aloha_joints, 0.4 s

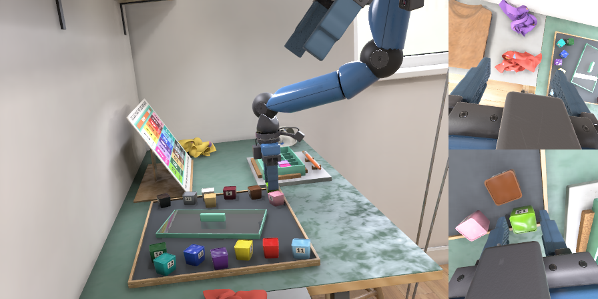R joints 40 1 75 0 -77 -28, 345 -439 44, 0 0 -100, -20 -98 0, 48. L joints -11 3 139 0 -103 0, 495 131 438, 63 -13 -77, -20 -98 0, 94. Torso joints 845. Camera 750 650 457, -24 -94 -25, -96 27 -10
[-0.200, 0.058, 2.433, 0.000, -1.793, 0.000, 1.00, 0.698, 0.026, 1.310, -0.001, -1.337, -0.493, 0.51, 0.845]

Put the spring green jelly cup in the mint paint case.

[-0.200, 0.058, 2.433, 0.000, -1.793, 0.000, 1.00, 0.701, 0.024, 1.311, -0.001, -1.337, -0.496, 0.33, 0.845]
